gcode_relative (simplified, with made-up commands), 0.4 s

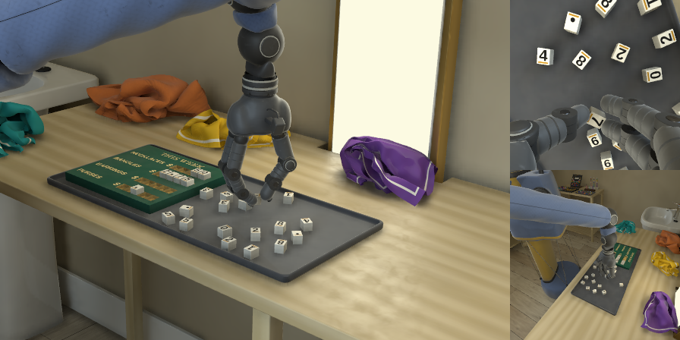R 551 -570 62, 0 0 -100, -60 80 0, 12, tips 0 -17 177, 15 15 177, -15 18 178. Base. Camera -769 -946 629, 90 26 -36, 29 -96 2

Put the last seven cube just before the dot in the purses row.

G91 G1 X4.1 Y64.5 Z4.7 A-0.4 B-0.1 C-31.7 S0.0
